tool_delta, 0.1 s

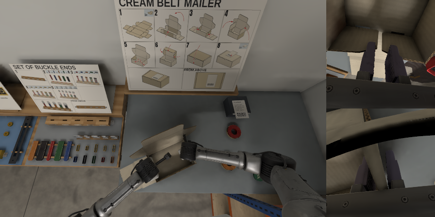R 144 851 72, 18 98 8, 90 -19 39, 19. L -60 803 -16, 1 100 1, 40 0 -92, 20. Base. Head -8 69. Camera 887, 0 93 36, 100 0 0

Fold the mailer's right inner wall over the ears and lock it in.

R500501504498500500499 L498500505500499500501 B500500500
